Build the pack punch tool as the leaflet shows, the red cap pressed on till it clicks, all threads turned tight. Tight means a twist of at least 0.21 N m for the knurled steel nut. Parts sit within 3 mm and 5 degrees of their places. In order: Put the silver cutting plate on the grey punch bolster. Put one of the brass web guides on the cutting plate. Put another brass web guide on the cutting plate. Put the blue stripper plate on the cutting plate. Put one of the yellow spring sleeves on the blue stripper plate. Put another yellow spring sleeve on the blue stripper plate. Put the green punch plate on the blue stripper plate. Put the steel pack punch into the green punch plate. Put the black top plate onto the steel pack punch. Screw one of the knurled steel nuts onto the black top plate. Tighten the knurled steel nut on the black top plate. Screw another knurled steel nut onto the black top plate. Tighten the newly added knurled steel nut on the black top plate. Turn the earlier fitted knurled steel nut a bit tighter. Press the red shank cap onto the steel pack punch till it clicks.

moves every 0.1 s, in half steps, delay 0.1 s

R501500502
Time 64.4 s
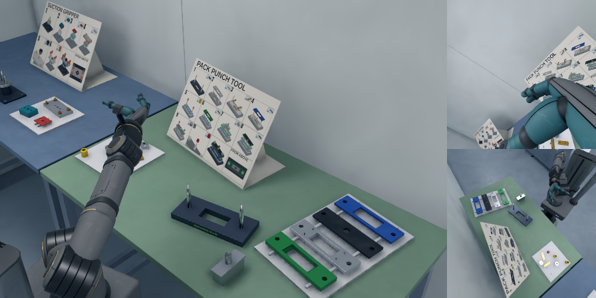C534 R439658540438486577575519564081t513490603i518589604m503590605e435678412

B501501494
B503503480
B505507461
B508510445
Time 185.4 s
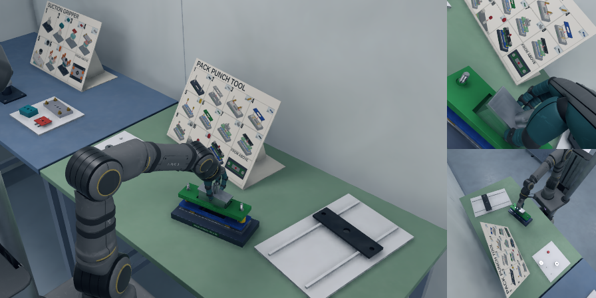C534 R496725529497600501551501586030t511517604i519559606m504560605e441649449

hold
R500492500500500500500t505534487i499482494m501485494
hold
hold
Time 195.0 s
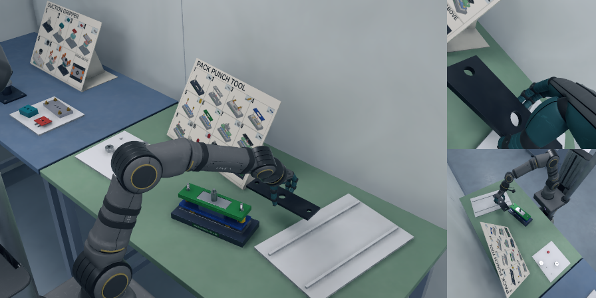C534 R540722522504600504566494575053t512506604i520572605m506572605e459655462

R365468524499482503500
R364472522499482503500
R364480522499482503500
R366488521498484501500
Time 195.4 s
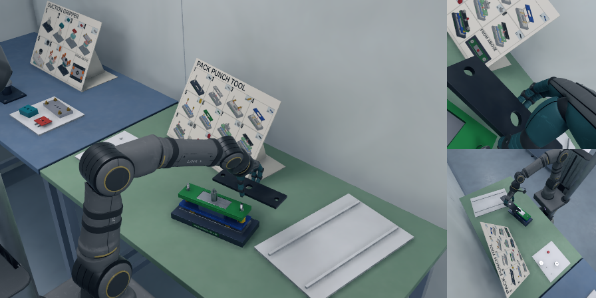C534 R517717525503600504558494581053t512506604i520572605m506572605e446650454

R382506520500486500500
R406520516500488500500
R442522511
hold
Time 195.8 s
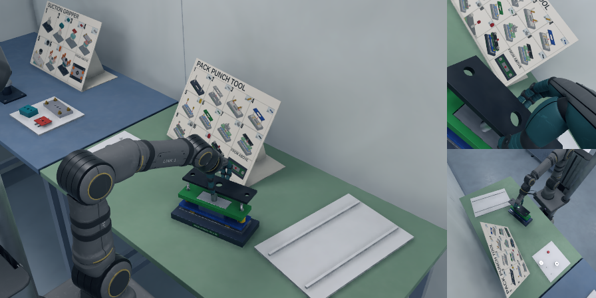C534 R498718528504600505552494585053t512506604i520572605m506572605e438649446

R492504503
hold
hold
R502498499
R502498499499500503500
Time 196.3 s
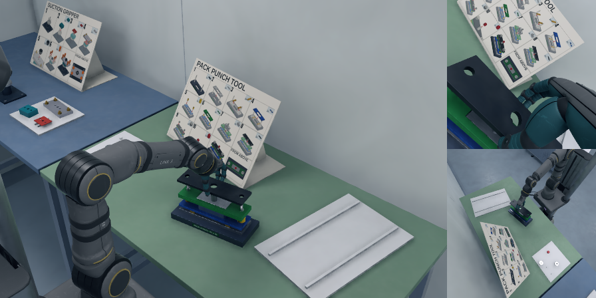C534 R496720529503600505551495586053t512506604i520572605m506572605e437649445

R502500499
R503504501
R503508501498500501500
R502512499
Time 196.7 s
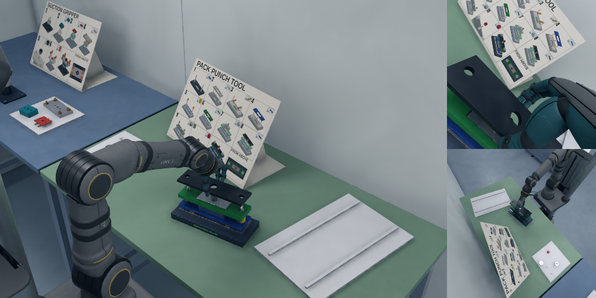C534 R496720529502600504551496586053t512506604i520572605m506572605e438649445

R502516499
R502518499
R502520499
R500520500
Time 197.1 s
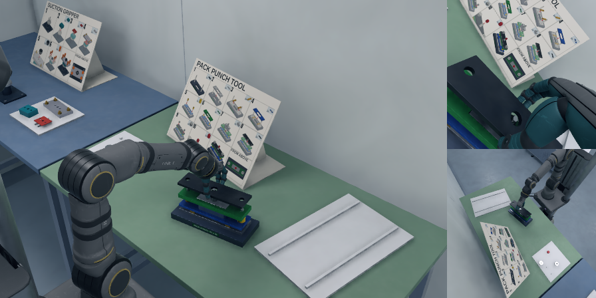C534 R496723529502600503551496586053t512506604i520572605m506572605e438649447

R500520500
R500520500i500490500m499489498
R502524499
R502524499
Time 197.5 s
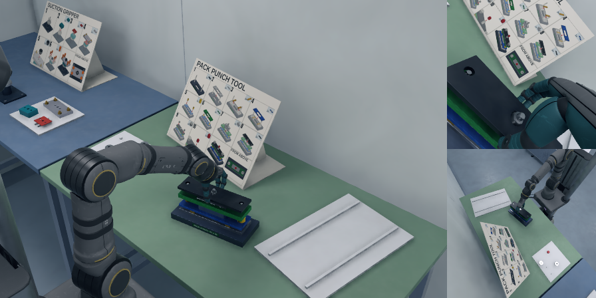C534 R496726529502600503551496586053t512507604i520572605m506572605e439649448

R502522499
R502514499
hold
hold
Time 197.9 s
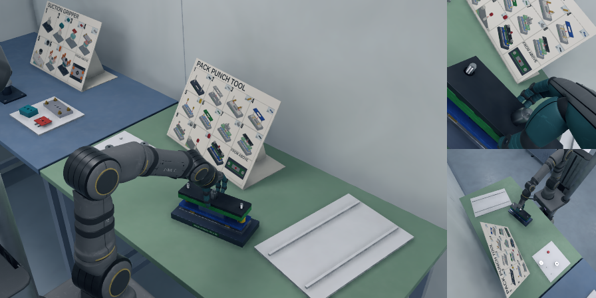C534 R496730529502600503551496586053t512507604i520572606m505572605e440649449

hold
R500500500t501517499i500492500m500491499
R500502500t500506500i500497500m500497500
R500500500t500499500i500501500m500501500
R500496500t500499500m500501500
R500478500t500499500i500502500m500502500
R497458505t500498500i500502500m500502500
R485434524502496499500t500494500i500506500m500505500
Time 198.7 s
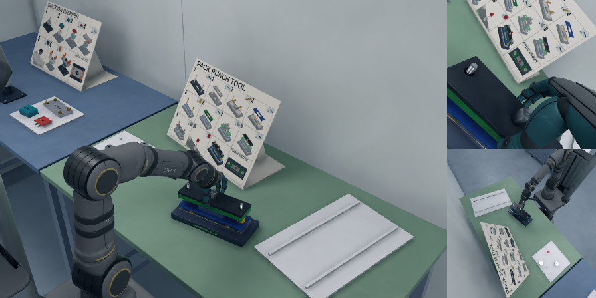C534 R496730529502600503551496586057t512504605i520574606m506574605e440649449

R468424549504490499500t500492500i500507500m500507500
R448428578504484499500t501494500
R433440598506482500500t501498500
R425456611506480500500
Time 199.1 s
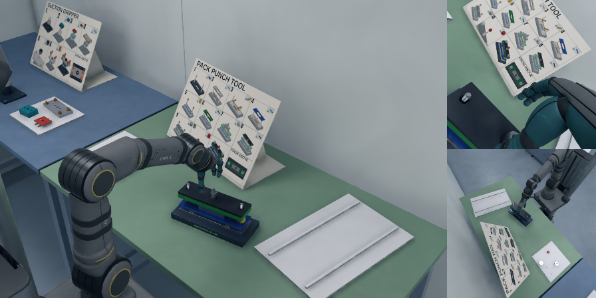C534 R491718535502600505547495588071t512497605i521581606m506580606e438649447

R421470617506478500500
R418484620508478497500
R418494620508478497500
R418504620508478497500
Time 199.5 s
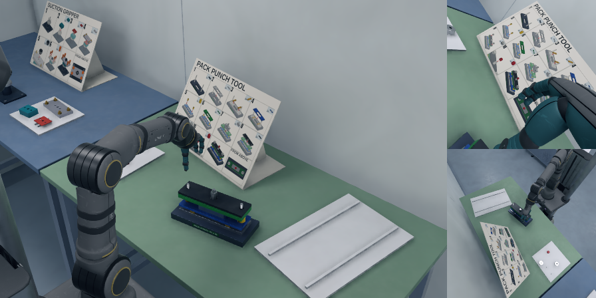C534 R479712554502600508536492593072t513497605i521581606m506581605e441650455

R419510619508478499500
R418516620508478499500
R419522619508478499500e502536590
R419528618508478499500
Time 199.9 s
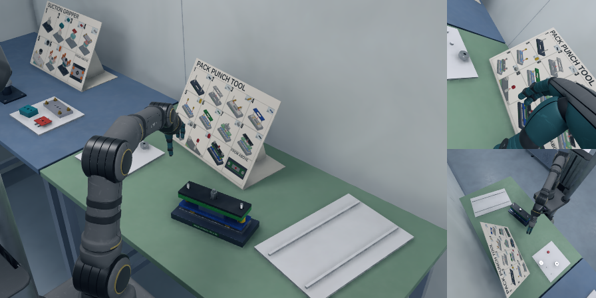C534 R465713574502599512524488596072t513497605i521581606m506581605e444653468

R421534617508478497500
R424544614508478499500
R425552611508478499500
R428562608508480499500
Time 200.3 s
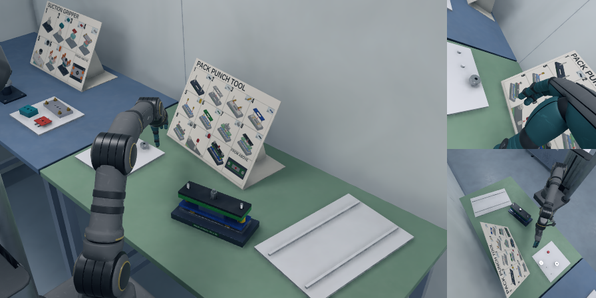C534 R451719594501599515512485598072t513497605i521581606m506581605e443661484

R431568603508480497500
R440570592508484497500
R451564575508486497500
R470544548
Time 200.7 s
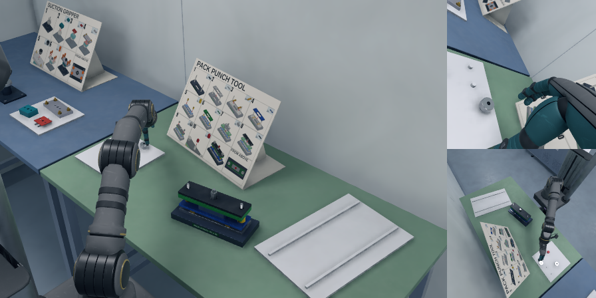C534 R439729611500598518501482598072t513497605i521581606m506581605e442677499

hold
R498506507503498501500
hold
hold
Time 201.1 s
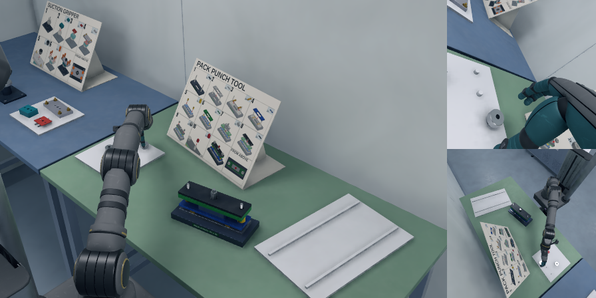C534 R435735618500598520497480598072t513497605i521581606m506581605e440686504

hold
R497522511t500505500i499495500m500495500
R492544521t500511500i499490500m500489500
R492556526t500511500i500489500m500488500
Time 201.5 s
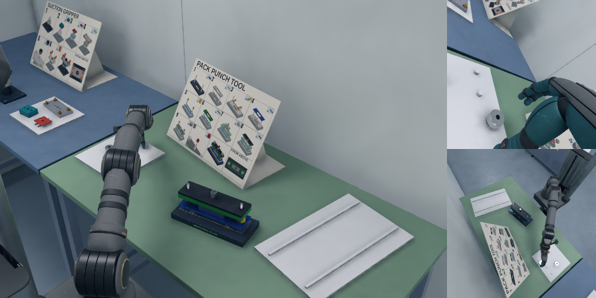C534 R435735618499598521497479598069t513498605i520580606m506580605e440686505

R492550521502500499500t500510500i500491500m500494500
R496536512t500508500i500497500m500496499
R496528508t499500500i500499500m500498500
R498520507t500501500i500499500
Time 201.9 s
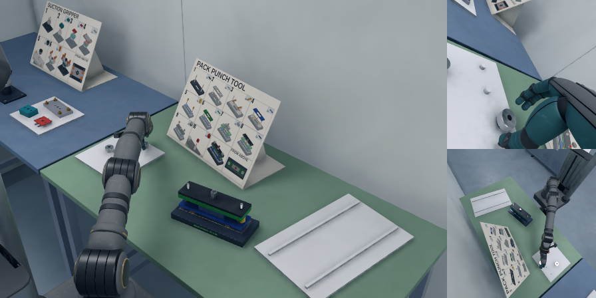C534 R433744622499598521497479598046t513511605i520568606m506569605e439696508

R499514504t501513498i500492499m500493499
R499508503t500501500i500498500m500499500
R500504500t500498500
hold
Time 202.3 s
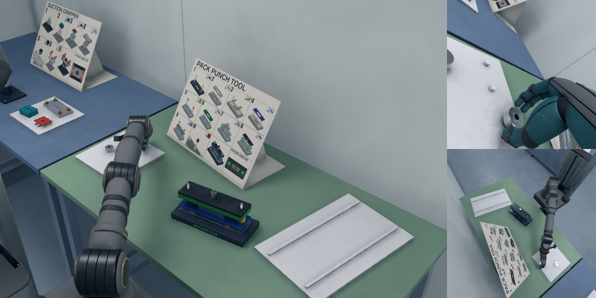C534 R433747623499598521497479598034t513517604i520564605m506565605e438699509

hold
hold
Rt500504500i500494500m500495500
R502500499i500495500
Ri500494500m500495500
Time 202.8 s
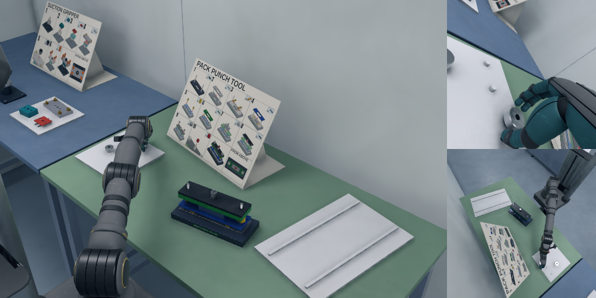C534 R433747623499598521497479598038t513515604i520565606m506566605e438700509

Rt500504500i500494500m500495500
R502498499t500504500i500494500m500495500
R502494499t500504500i500494500m500495500
R503478497t500499500i500499499m500495500
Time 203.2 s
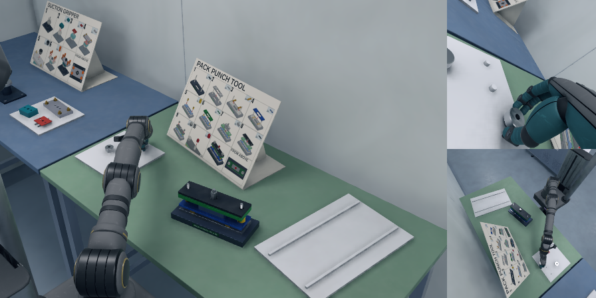C534 R433747623499598521497479598027t513519605i520558606m506559605e438700509

R508460491t500501500i500497499m500499500
R521438474498500501500t500508499i499495499m500499499
R537426452497502499500t501514497i499493499m500497498
R555420431496504499500t501516496i499493498m500495498
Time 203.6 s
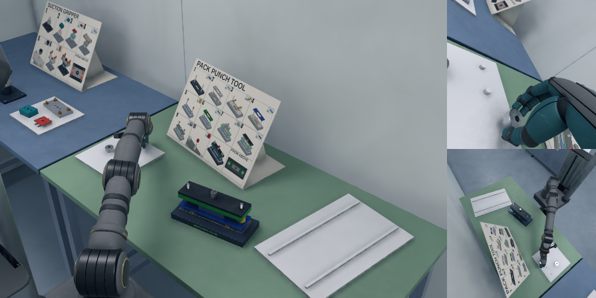C534 R434743622499598521497479598026t513518605i520556605m506557605e439696508

R565422415495506497500i499492498
R572430407493506498500
R575436401493506498500
R578442398494508500500m499494498
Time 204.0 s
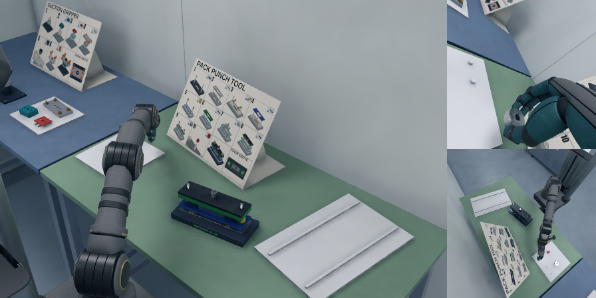C534 R443730610501598519499481598023t513520604i520556606m506557605e444675498

R580446398494508500500
R581452395496510499500
R583456395496510499500
R584462392496512501500
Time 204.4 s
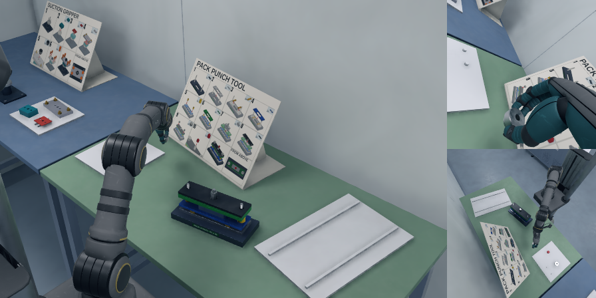C534 R456721593502599517504483599023t513521604i520556606m505556605e448662483

R585466394496514501500
R586470391496514501500
R584472392498516501500
R586474391498516501500
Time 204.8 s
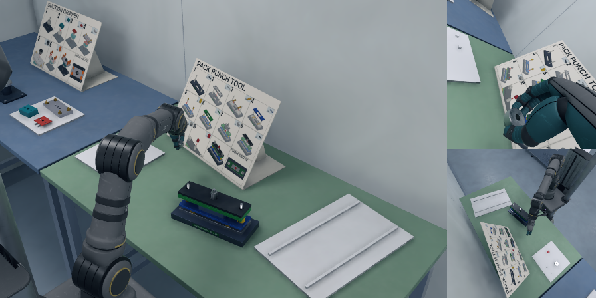C534 R470716576503599515511484598023t513521604i520556606m505556605e449654469

R586478391500518500500
R586482391500518500500
R586486391501518502500
R586492391503518501500
